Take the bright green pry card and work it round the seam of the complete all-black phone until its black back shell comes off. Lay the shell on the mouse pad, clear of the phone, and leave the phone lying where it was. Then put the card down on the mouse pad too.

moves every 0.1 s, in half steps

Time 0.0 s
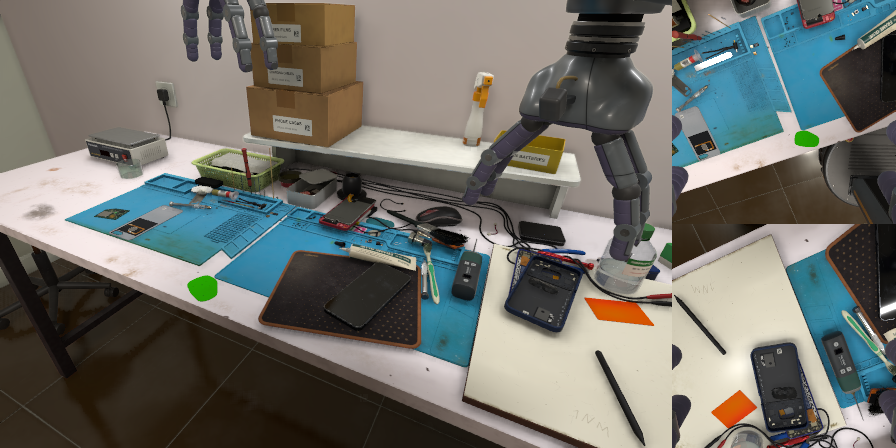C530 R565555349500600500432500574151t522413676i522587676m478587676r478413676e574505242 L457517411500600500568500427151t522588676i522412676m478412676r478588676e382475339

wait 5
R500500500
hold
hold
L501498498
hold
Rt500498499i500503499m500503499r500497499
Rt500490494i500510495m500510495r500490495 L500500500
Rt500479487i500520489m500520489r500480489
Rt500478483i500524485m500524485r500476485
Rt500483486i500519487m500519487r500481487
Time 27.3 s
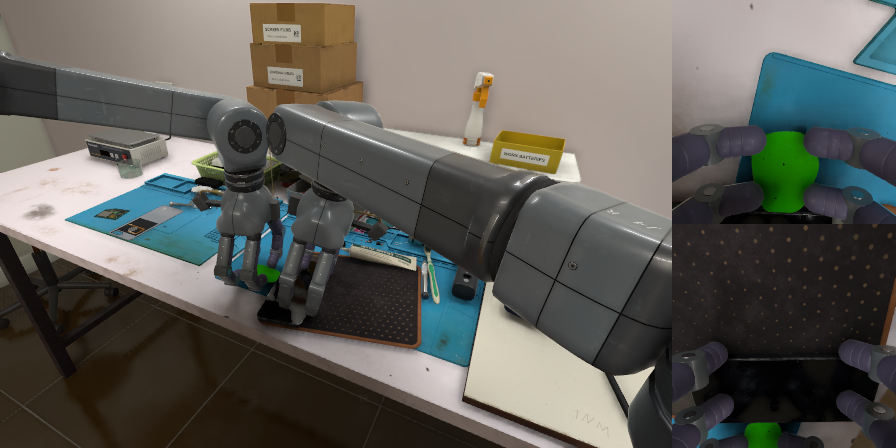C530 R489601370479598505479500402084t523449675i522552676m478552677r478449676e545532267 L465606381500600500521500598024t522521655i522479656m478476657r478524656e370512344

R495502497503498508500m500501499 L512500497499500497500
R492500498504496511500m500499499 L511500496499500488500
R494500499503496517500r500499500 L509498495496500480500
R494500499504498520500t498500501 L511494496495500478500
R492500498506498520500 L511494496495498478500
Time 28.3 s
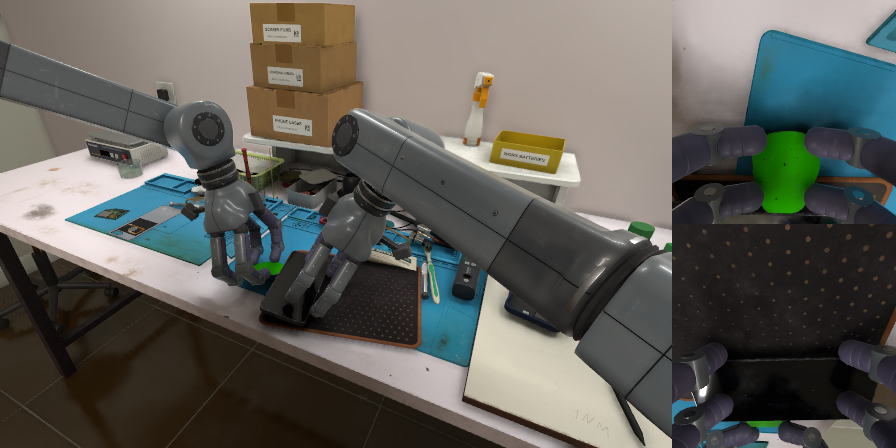C530 R492600370452587510478499403084t522448676i522551676m478552676r478448676e554541259 L467604381528596494521500598023t522522655i522479655m478477656r478524656e366497337

R485502499504496506500 L510500498500500496500
Ri500501501
hold
hold
hold
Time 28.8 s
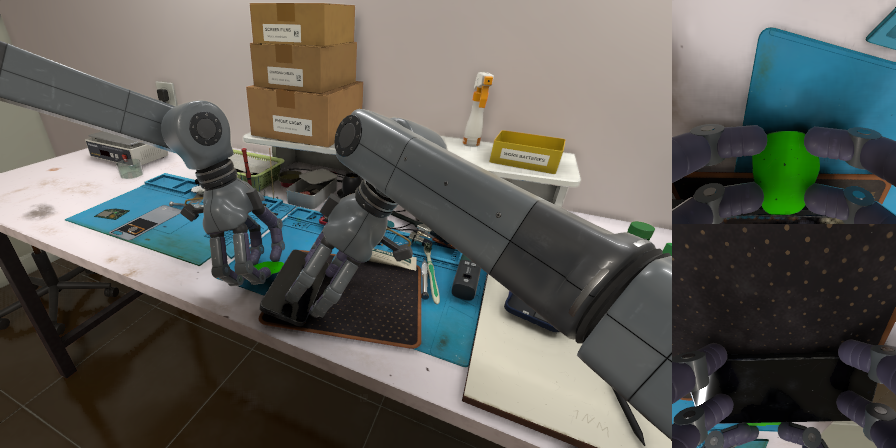C530 R492600370452587510478499403084t522448676i522551676m478552676r478448676e554541259 L468604381530595494521500598023t522522656i522479655m478477656r478524656e365496336

Rt499501501
R487502500t499497501i500506501m500504500r500496500
R494500499t499487500i500517500m500512500r500487500 L505502498
R499500497t498475499i500528499m500520500r500480500 L504502497
R502500496t498464497i500540497m500525500r500475500 L501502498
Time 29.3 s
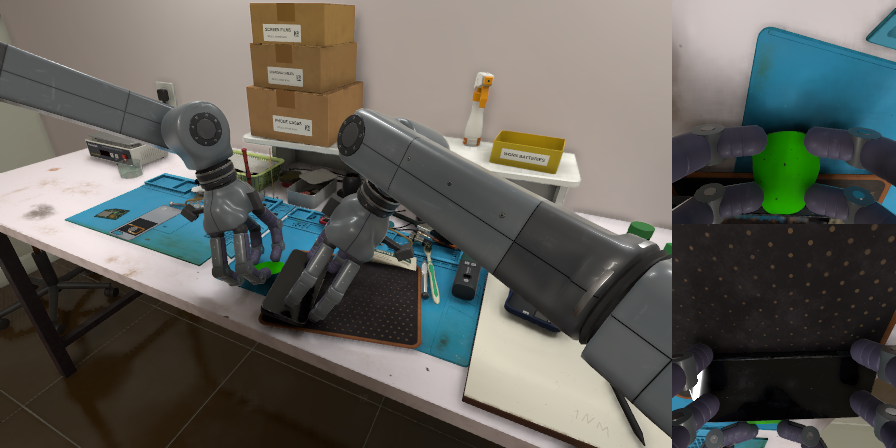C530 R492600370451587510479500402119t521430676i522569677m478567676r478433676e555541258 L468604381530595494521500598023t522522655i522479655m478477656r478524656e365496336

R502498496t498466494i500545491m500526498r500474498 L499500497
R505494498501498503500t500475491i500530490m500526494r500474494
R508494497500500504500t502491495i500510494m500518493r500482493
R508496497501500503500t502498499i500498499e509494495
R505496498t501499500i500495501 L500498500499500502500
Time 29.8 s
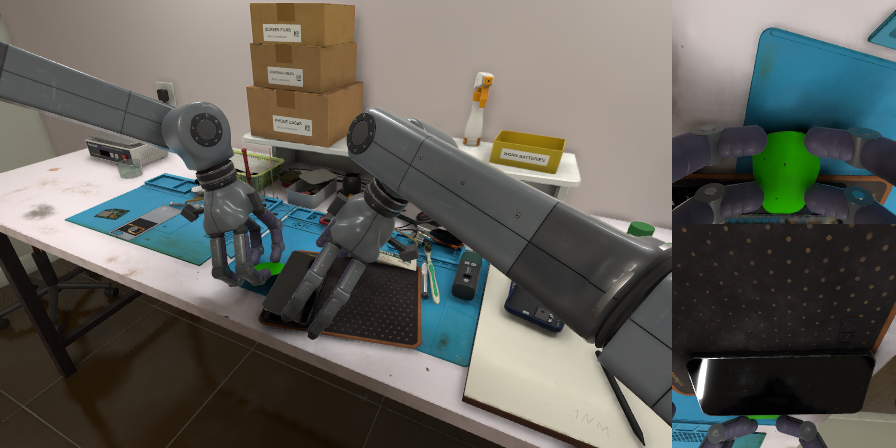C530 R494598369449585511479500402151t522401669i522600668m478597670r478403670e556541257 L468604381529595494521500598023t522522655i522479655m478477657r478524656e365496336

R506494501499500497500r500498499 L503494499500500504500
R506494501500500496500t501500500 L503490499503500508500
R504490502500500496500 L505486498503500512500
R499488502498500495500 L506484496504500515500
R491490505t500501500 L505484498504500515500
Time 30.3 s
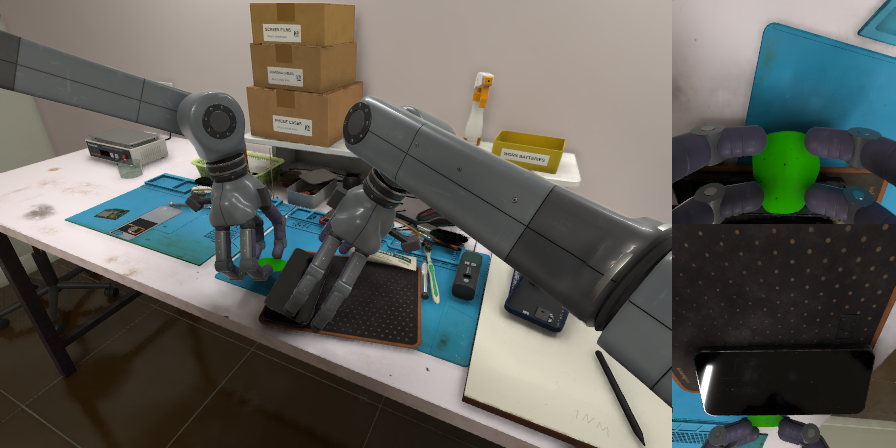C530 R494596370453587510479500402151t523401669i522598669m478598669r478401669e556539258 L468601381519598496521500598023t522522655i522479655m478477657r478524656e367498338

R485494504 L505486498502500514500
R483496503 L507486499503500512500
R485496504 L504488500504500511500
R488496503 L503492499501500507500
R488496501
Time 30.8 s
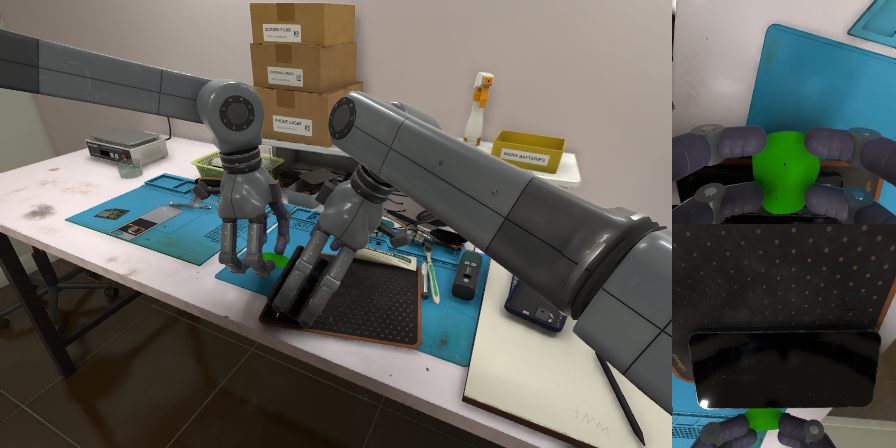C530 R490595371453588510479500402151t522402669i522598669m478598669r478401669e554538260 L469598380510600498521500598023t522522655i522479655m478477657r478524656e369504342

R491498500
R496498500
hold
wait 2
R496506500500502500500
R490512502500504500500
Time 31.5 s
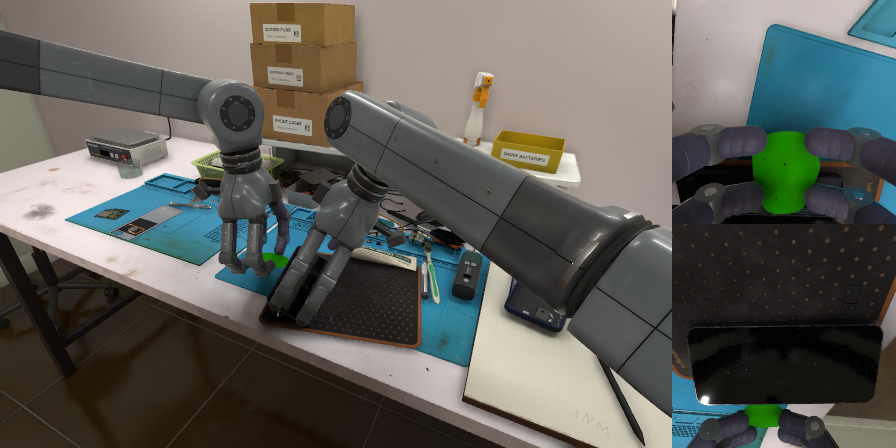C530 R489595371453588510479500402151t522402669i522598669m478598669r478401669e553538261 L469598380510600498521500598023t522522655i522479655m478477657r478524656e369504342

R488516503 L503498499
R490516502
R493516501
R495514502
hold
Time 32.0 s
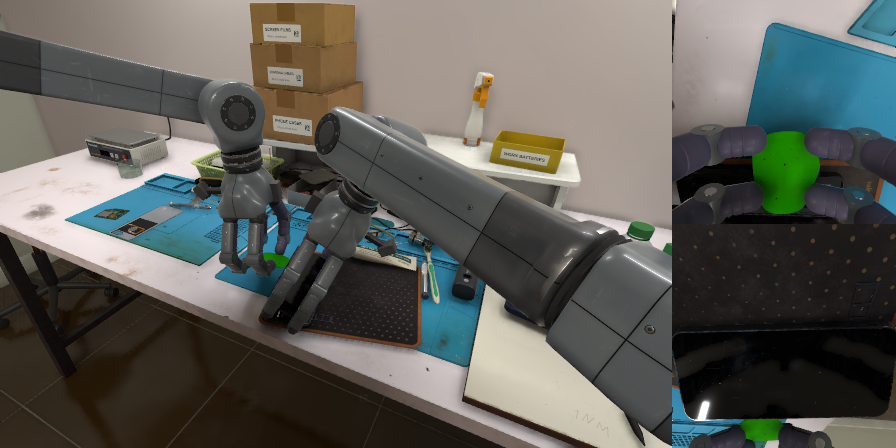C530 R486600372453588510478500402151t522402669i522598669m478598669r478401669e551540261 L469598380509600498521500598023t522522655i522479655m478477657r478524656e369504342

hold
hold
hold
Rt500503502i500497502m500497502r500504502
Rt500511507i500489507m500489507r500512507
hold
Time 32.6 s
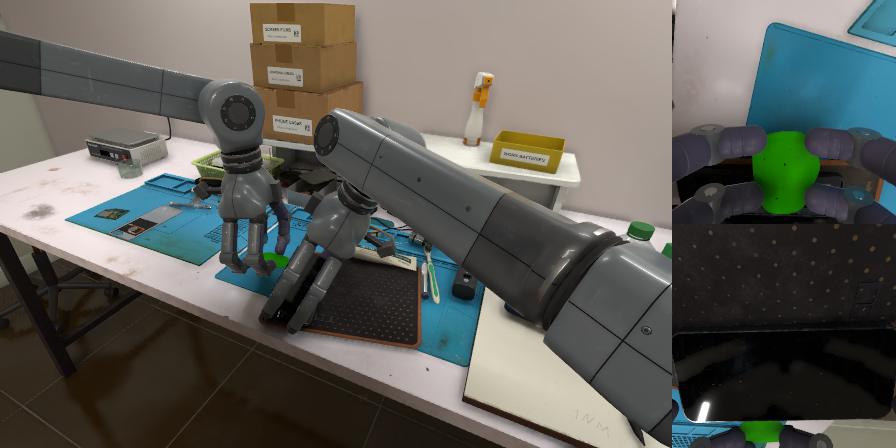C530 R486600372453588510478500403151t522408674i522593673m478593673r478408673e551540261 L469598380510600498521500598023t522522655i522479655m478477657r478524656e369504342

Rt500509504i500489504m500489504r500510504
Rt500498499i500499501m500498501r500499500
Rt500499498i500494502m500494502r500504501
Rt500502500i500492503m500491503r500508503
Rm500492503
hold
Ri500494502
Rt500503501
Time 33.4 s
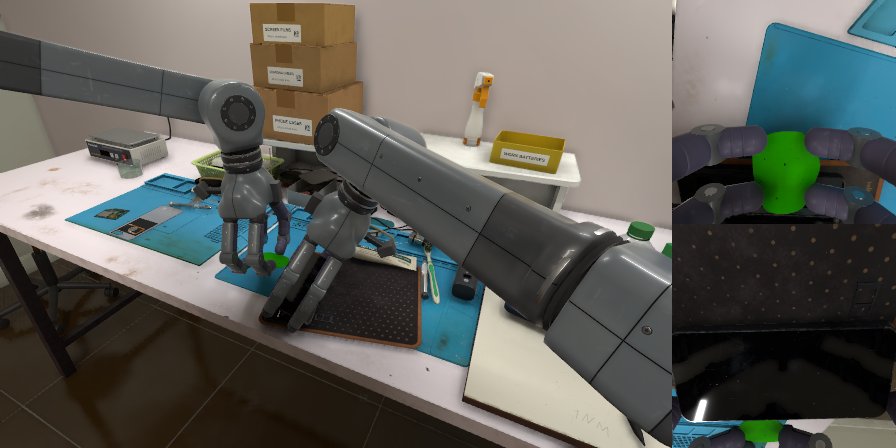C530 R486600372453588510478500403151t522409673i522590674m478590674r478409674e551540261 L469598380509600498521500598023t522522655i522479655m478477657r478524656e369504342

L503498499
hold
hold
hold
R496500503 L489510508501500503500
R494498508 L480520515501500507500
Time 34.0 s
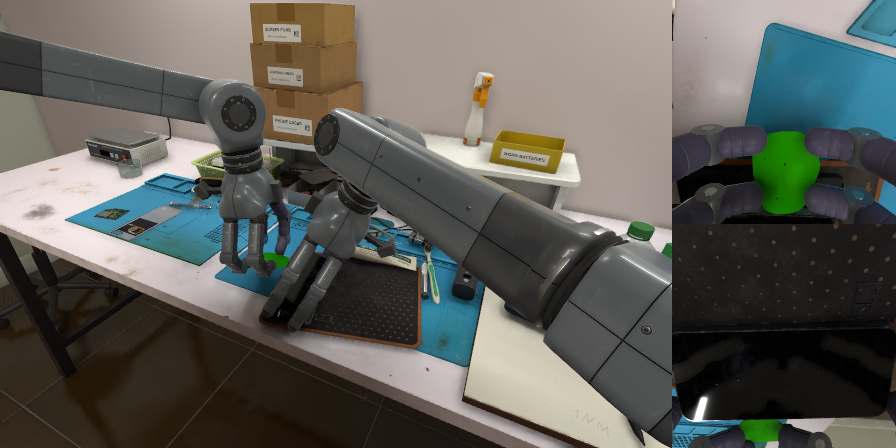C530 R486600372453588510478500403151t522410673i522590674m478590675r478410674e551540262 L469599381509600498521500598023t522522655i522479655m478477657r478524656e369505342

R492496512 L484528515
R494496513 L492532512501500503500
R497498507 L496526505
R498500504 L500516500
L501508498
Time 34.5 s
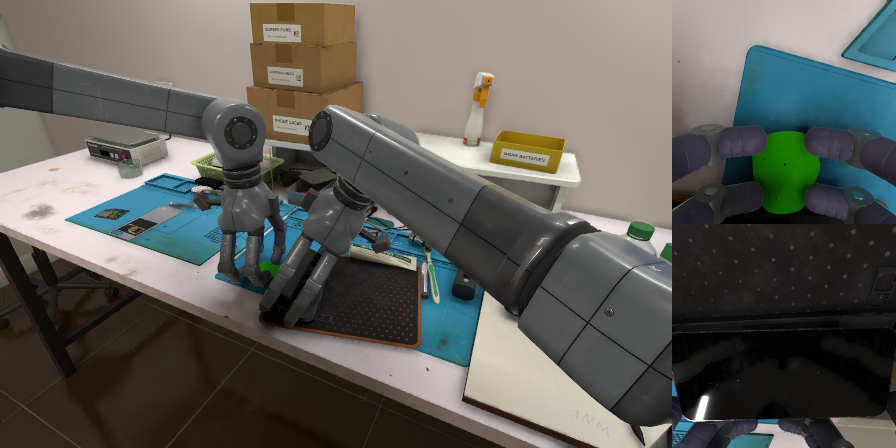C530 R485600374453588510478500403151t522410673i522590674m478590675r478410674e548540264 L466606384506600498521501598023t522522655i522479655m478477657r478524656e370509343

Rt500504502i500495502m500494502 L501506498
R497498501
R495498502 L500500500
R493496501
R496496500
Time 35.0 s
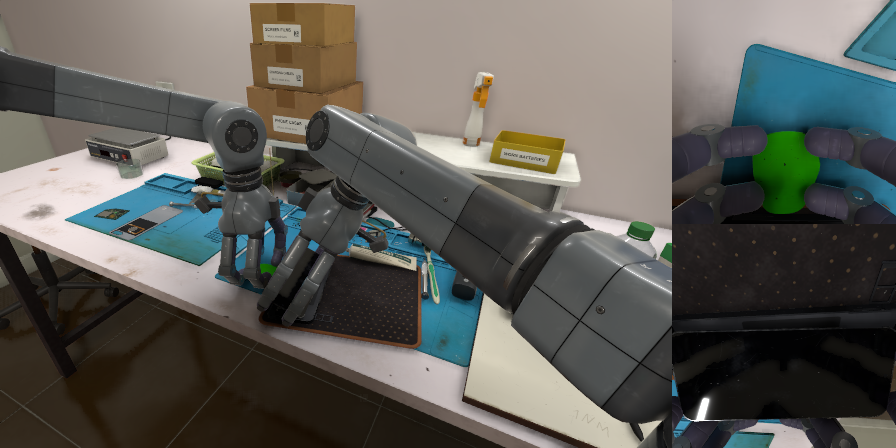C530 R484600375453588510478500402151t522410674i522590674m478590674r478410674e547540264 L466607384506600498521500598023t522522655i522479655m478477657r478524656e370510343

R498494499
R501490498
R504484497
R508482497501500498500
R515482496498500490500e506474501
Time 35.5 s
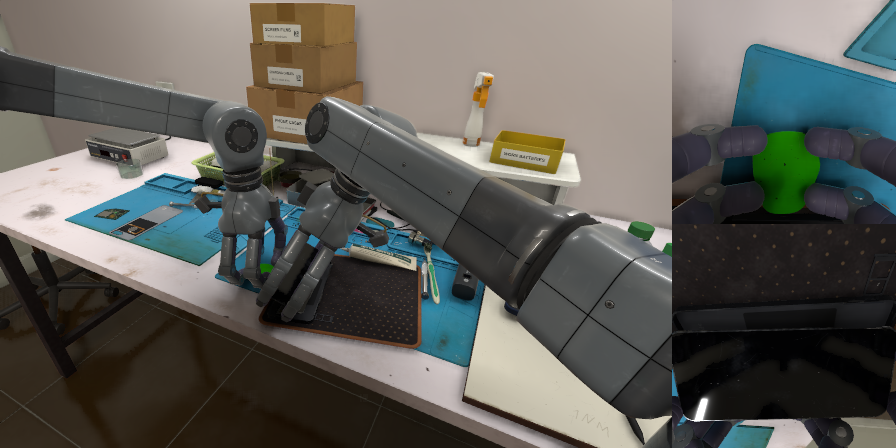C530 R484597375453588511478500402151t522410674i522590674m478590674r478410674e548539264 L466607384506600498521500598023t522522655i522479655m478477657r478524656e370510343

R520484494496500485500
R512488497496500489500
hold
hold
hold
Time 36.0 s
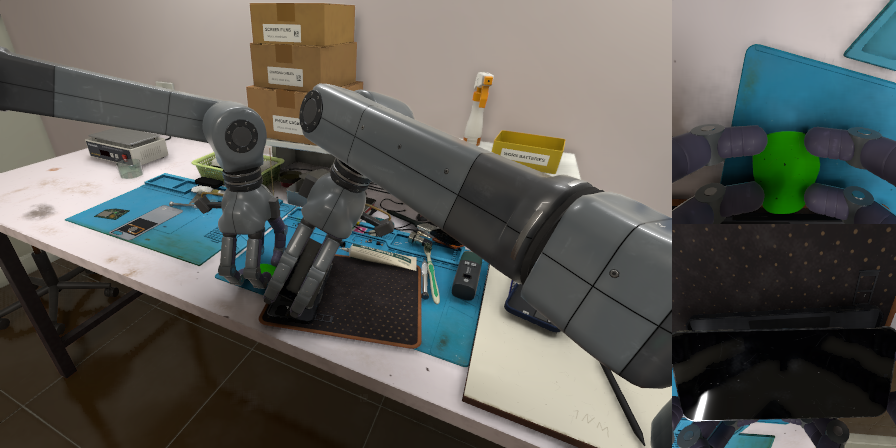C530 R487595374460591509478499403151t522410674i522590674m478590674r478410674e548534265 L466607384506600498521500598023t522522655i522479655m478477657r478524656e370510343

hold
hold
hold
R498500499
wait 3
R505496498503500495500
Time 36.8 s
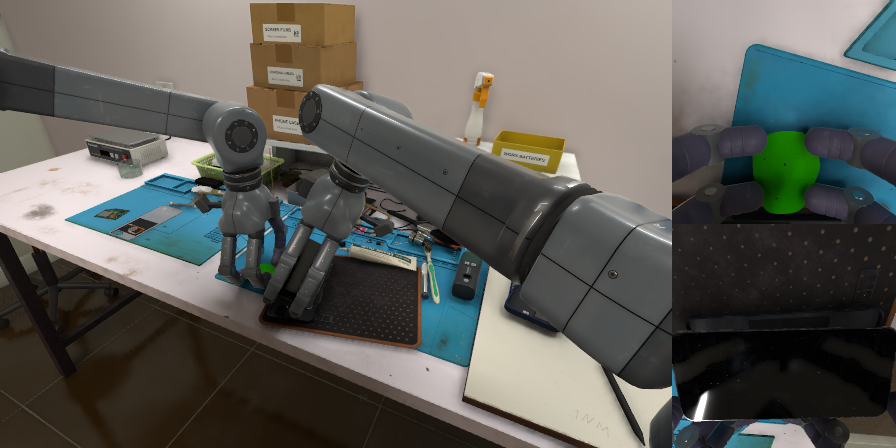C530 R487595374460591509478499403151t522410674i522590674m478590674r478410674e547534265 L466607384506600498521500598023t522522655i522479655m478477657r478524656e370510343

R513496500503502488500
R522494500505502480500 L498490499
R531494500507502472500 L498482499
R535492501508502469500 L498474499502506501500
R535492501508502469500 L501470498502514501500
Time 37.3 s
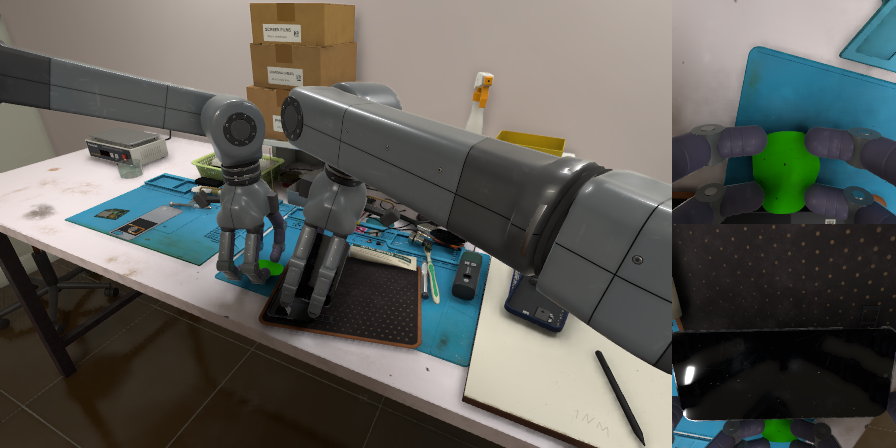C530 R494594374480597515477510403151t522410674i522590674m478590674r478410674e550529264 L466604384506600499523500597023t522522655i522479655m478477657r478524656e370507343

R536492499508502469500 L504474497501522503500
R536494499508504469500 L506482496501528503500
R535494501508504469500 L507488495500532504500
R532496502508502470500 L510488494502532505500
R522506500504502478500e493480505 L509488495503532504500
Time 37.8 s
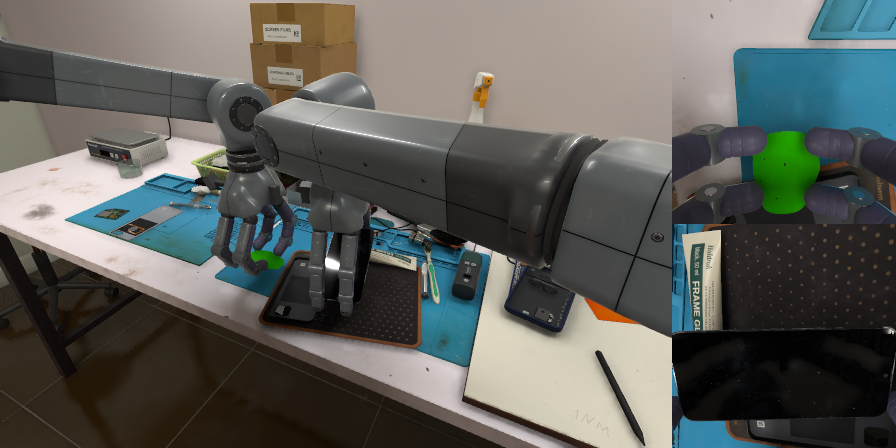C530 R505593375509597523479524405151t522410674i522590674m478590674r478410674e551523265 L468599383502600499548500588023t522522655i522479655m478477657r478524656e370511344

R513514500502502487500 L507488495503530504500
R507516499503500495500 L506492496501524503500
R501514498 L504494495501516503500
R500506500500500500500
hold
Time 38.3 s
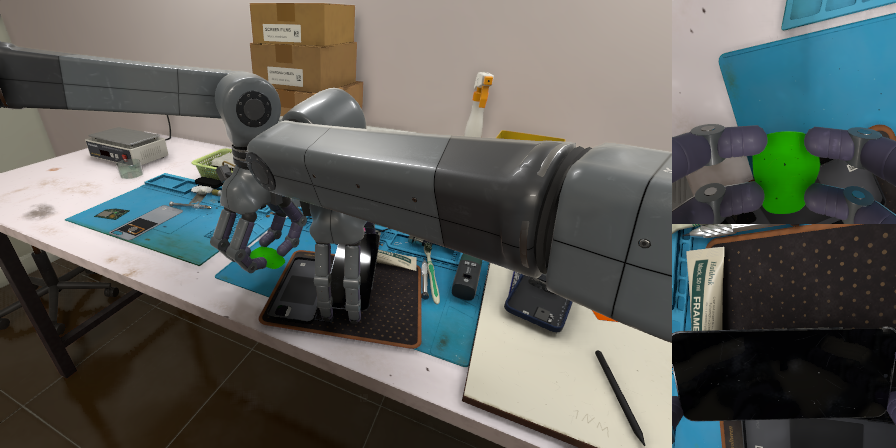C530 R507597375515596524480527406151t522410674i522590674m478590674r478410674e550522265 L469597382500600500564500577023t522522655i522479655m478477657r478524656e371515345

hold
hold
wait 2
R504500497500502500500
R508500497
R517498497500506500500
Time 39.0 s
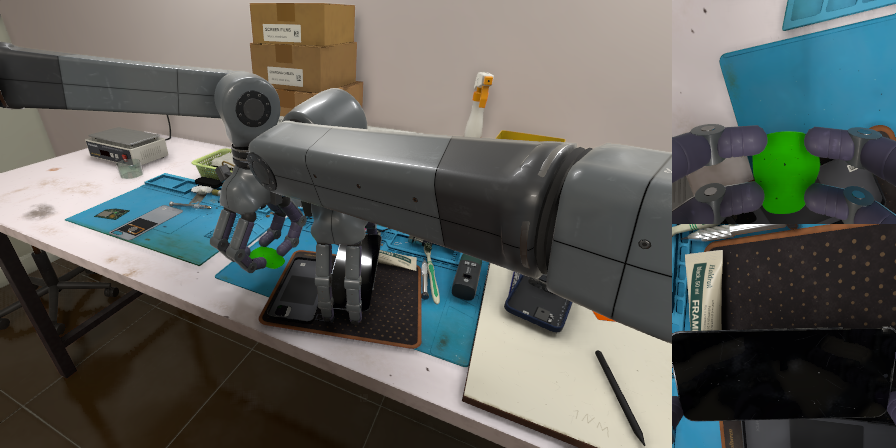C530 R508597375515596524479527406151t522410674i522591674m478590674r478410674e550522265 L469596382500600500563500577023t522522655i522479655m478477657r478524656e371515345

R527498495500510500500
R534498494500510500500
R537498493500510500500
R537498493500512500500
R537500493500514500500
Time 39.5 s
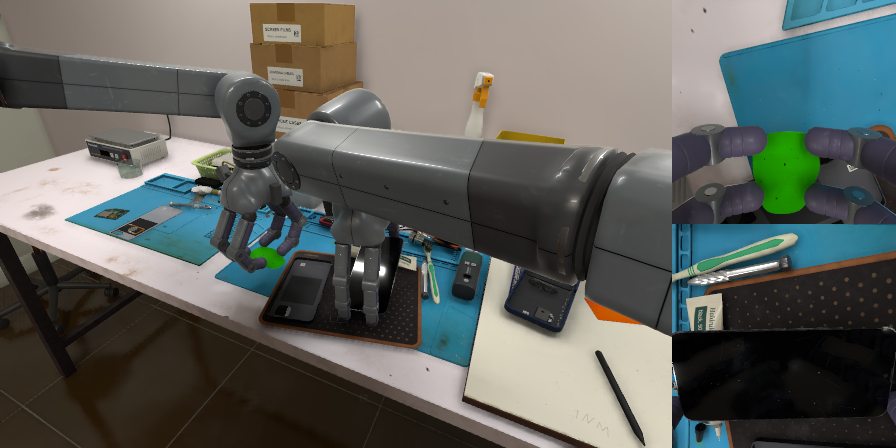C530 R517597374517596522470526408151t522410674i522591674m478590674r478410674e554522262 L469596382500600500563500577023t522522655i522479655m478477657r478524656e371515345

R537500491501514498500
R534498490501512498500
R533500487500512500500
R535500483500514500500
R532500480501514498500e520492485
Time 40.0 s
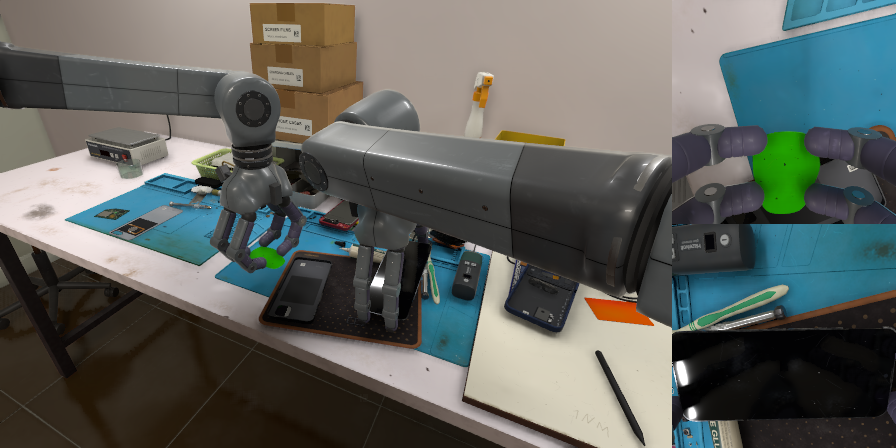C530 R527597370520596519458526413151t522410674i522591674m478590674r478410674e558523259 L469597382500600500563500577023t522522655i522479655m478477657r478524656e371515345

R532498480501514498500
R530500479500514500500 L500498500
R530500479500514500500
R526500479500512500500
R524500483501510498500
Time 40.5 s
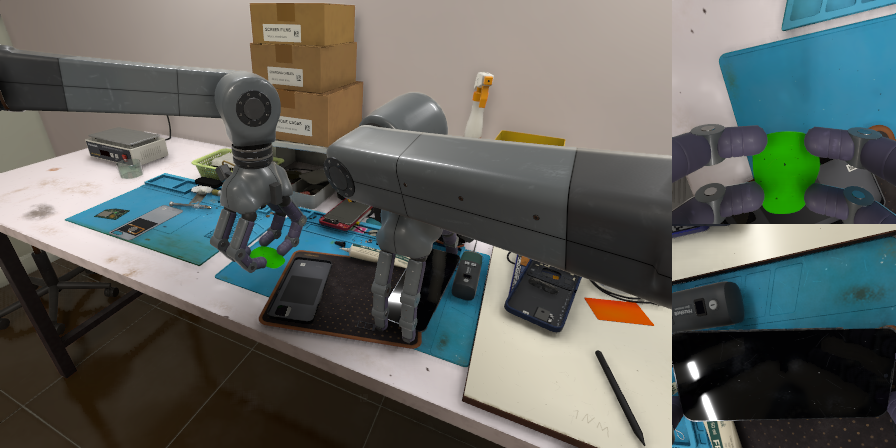C530 R535597365522596517447526420151t522410674i522591674m478590674r478410674e564522255 L469596382500600500563500577023t522522655i522479655m478477657r478524656e371516345

R515498487499508497500
R511498492
R504500495500502500500
hold
hold
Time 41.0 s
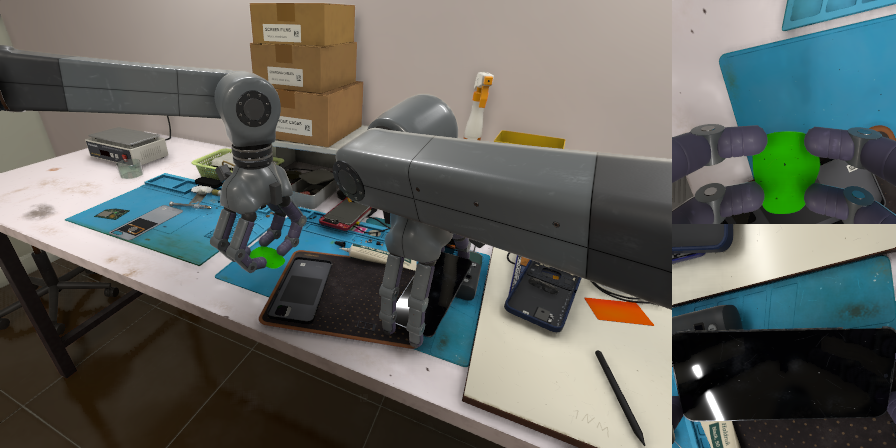C530 R538597363523596516444527422151t522410674i522591674m478590674r478410674e566522253 L469596382500600500563500577023t522522655i522479655m478477657r478524656e371516345

R500498500
Re501492503 Le501490503
R495494502
R489490504
R481492507
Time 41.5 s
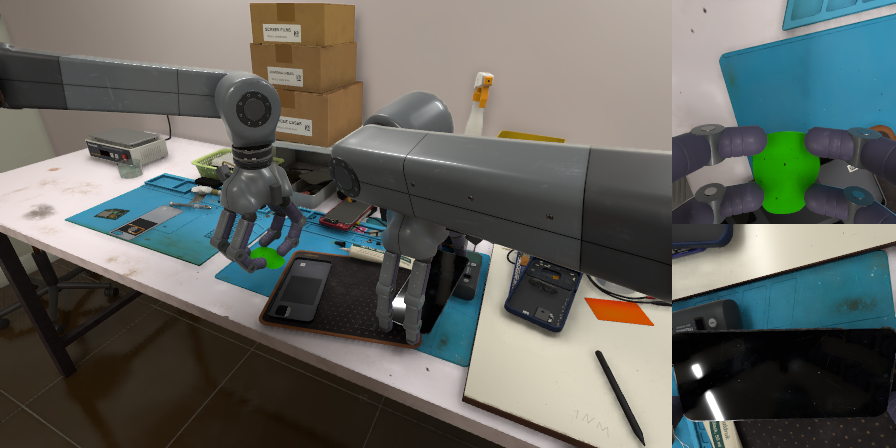C530 R536596363524596516444527422151t522410674i522591674m478590674r478410674e565521254 L469597382500600500563500577023t522522655i522479655m478477657r478524656e371515345

R474494512
R472500511
R476502508
R488504503
R496506500
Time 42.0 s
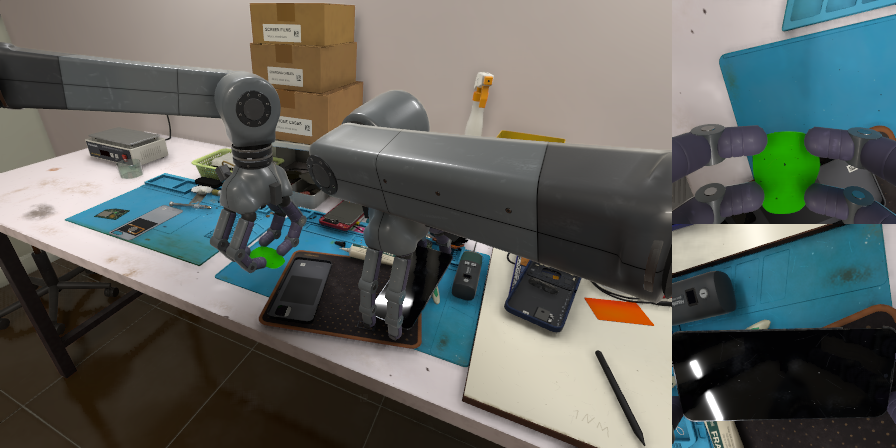C530 R531596365524596516444527422151t522410674i522591674m478590674r478410674e561521257 L469596382500600500563500577023t522522655i522479655m478477657r478524656e371515345

R503504499
R506502496
R514502494500502500500
R520502492501504498500r500506502
R522500491501504498500
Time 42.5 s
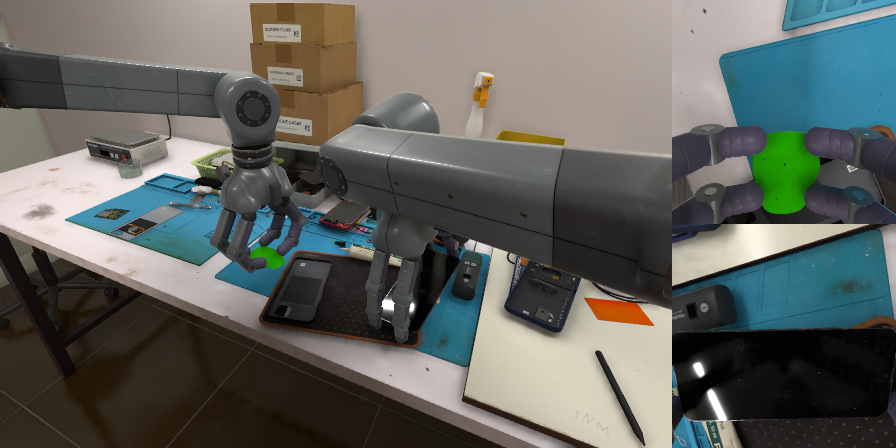C530 R534597364523596515442526423151t522410674i522591674m478591674r478410674e562522256 L469596382500600500563500577023t522522655i522479655m478477657r478524656e371515345

R523502489501504498500
R525502490501504498500
R522502491
R516500494501502498500
R508500497
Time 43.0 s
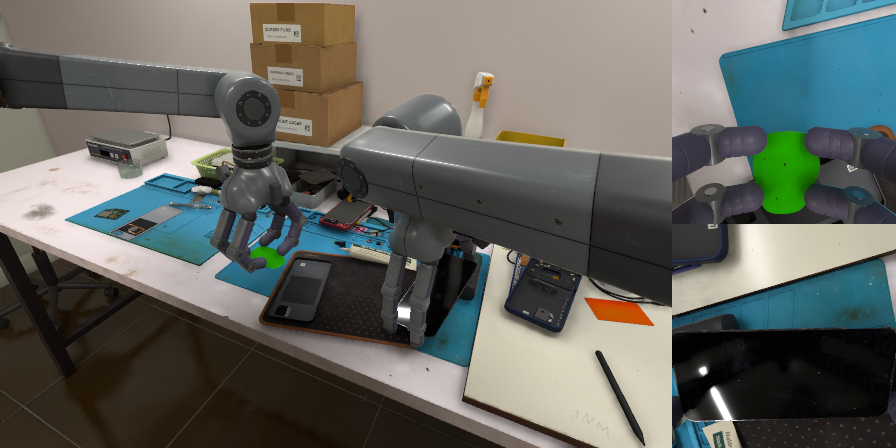C530 R539597362524596514440526425151t522410674i522591674m478591674r478410674e565522253 L469596382500600500563500577023t522522655i522479655m478477657r478524656e371515345

R503500499
hold
hold
R500492500
R496486500
R479486503498500504500e491490509
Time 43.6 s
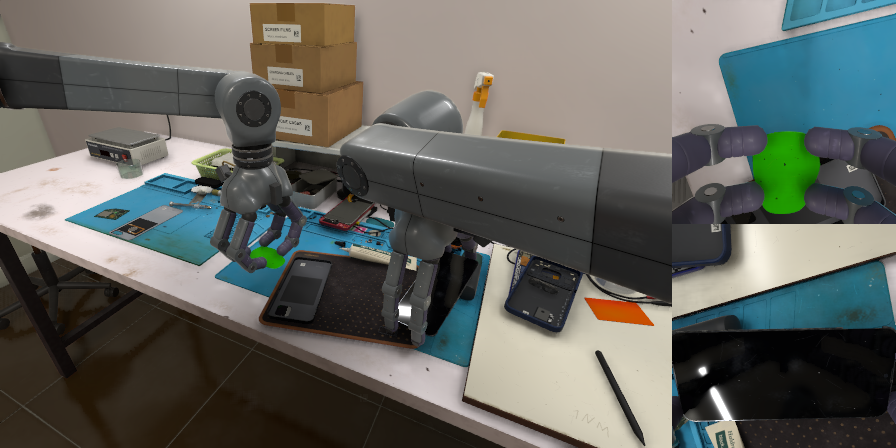C530 R539595362524596514440526425151t522410674i522591674m478590674r478410674e566521253 L469597382500600500563500577023t522522655i522479655m478477657r478524656e371515345

R459492507495500511500e482496520
R446500512491500514500e470506525
R438506513490500517500e466514530
R434510513490500520500e465514527
R435514511490500517500
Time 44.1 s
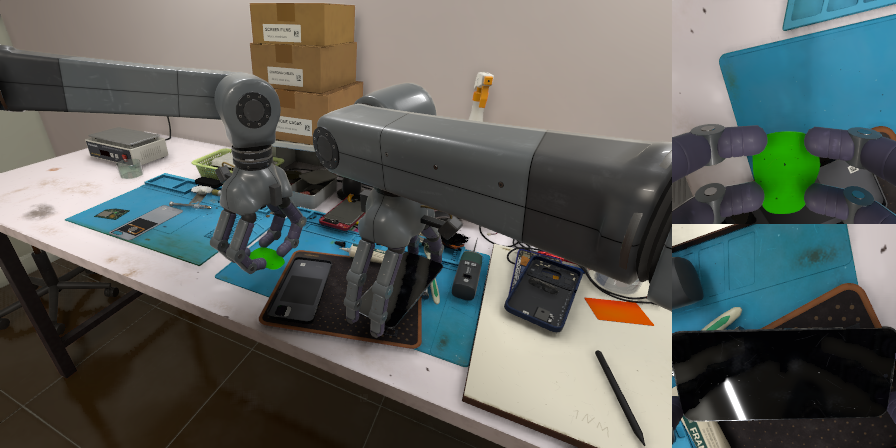C530 R523597364510599506437511423151t522410674i522591674m478590674r478410674e557523260 L469597382500600500563500577023t522522655i522479655m478477657r478524656e371516345

R444510511490500515500
R453516506493500514500
R473518505
R490518502
R500516500
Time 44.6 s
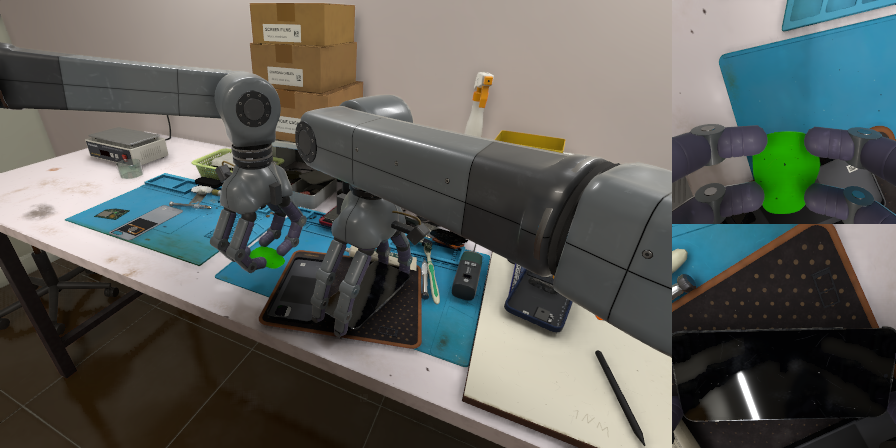C530 R513601366500600500436501423151t522410674i522591674m478590674r478410674e550527264 L469597382500600500563500577023t522522655i522479655m478477657r478524656e371515345

R500512500499500502500
R500508500
hold
R501498498
hold
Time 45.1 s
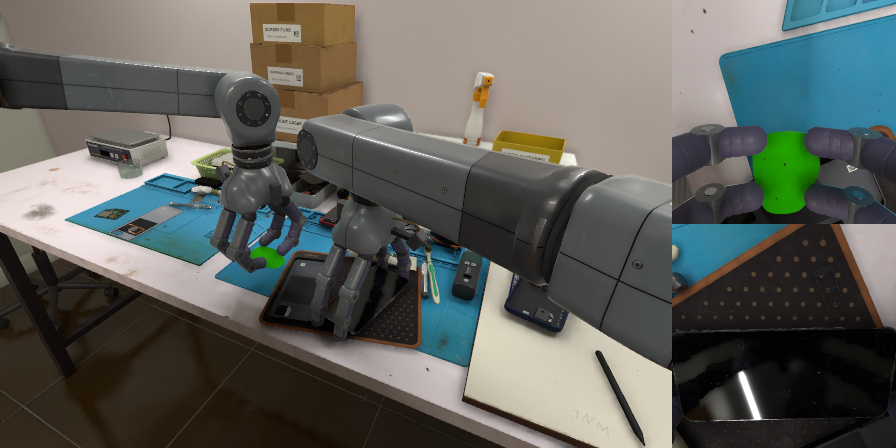C530 R513603366500600500436500423151t522410674i522591674m478590674r478410674e550528264 L469596382500600500563500577023t522522655i522479655m478477657r478524656e371515345

hold
R500500500t500502501i500495502m500495502r500504502
Rt500501501i500498501m500498501r500501501
Rt500499500i500501500m500501500r500499500
Rt500498499i500502499m500502499r500498499
Rt500498498i500502498m500502498r500498498
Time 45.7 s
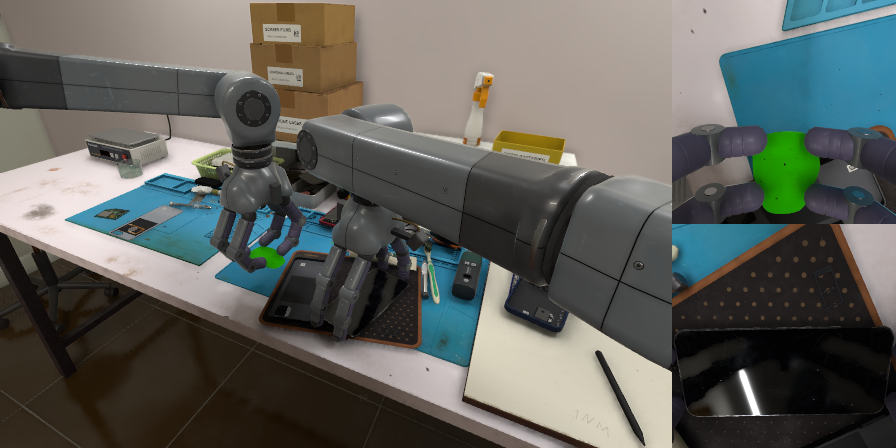C530 R513603366500600500436500423151t522408674i522592674m478592674r478408674e550528264 L469596382500600500563500577023t522522655i522479655m478477657r478524656e371515345

Ri500501499m500501499
Rt500498499r500499499
hold
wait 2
R501498498501500498500
R500492496508500493500
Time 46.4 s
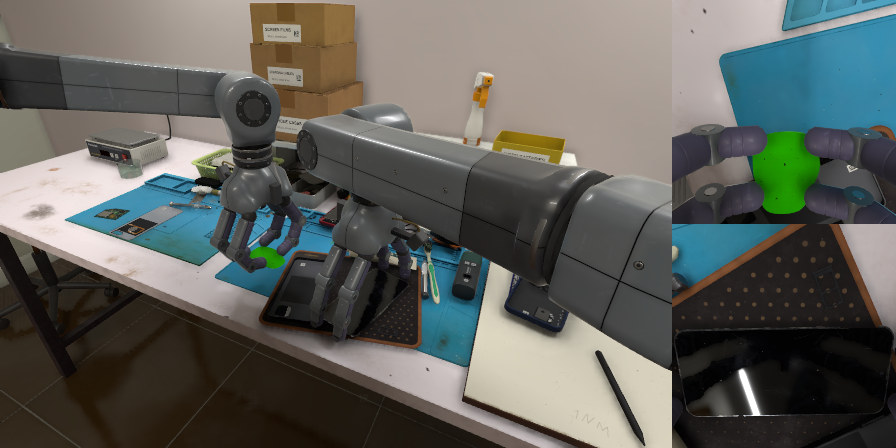C530 R513603366500600500436500423151t522406672i522593673m478593673r478407673e550528264 L469596382500600500563500577023t522522655i522479655m478477657r478524656e371515345

R501486494515500487500
R502482492518500486500
R499484493517500488500
R503490504511498492500m500501500e508484497
R506498514i500501500r500499500
